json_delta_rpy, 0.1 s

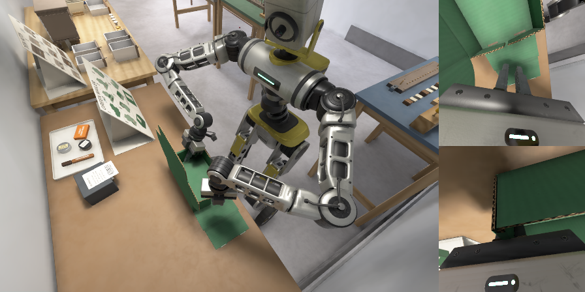R 383 -130 22, 45 -5 -89, 12 99 0, 9. L 422 150 107, 1 -1 -100, -76 65 -1, 15. Base. Camera 622 379 806, -40 -47 -79, -79 62 3

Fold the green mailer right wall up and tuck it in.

{"right": {"position": {"x": -0.2, "y": -0.7, "z": -1.1}, "grip": 0.00}, "left": {"position": {"x": 0.9, "y": 9.7, "z": -0.8}, "rotation": {"roll": 0.1, "pitch": 0.0, "yaw": -7.1}, "grip": 0.08}}
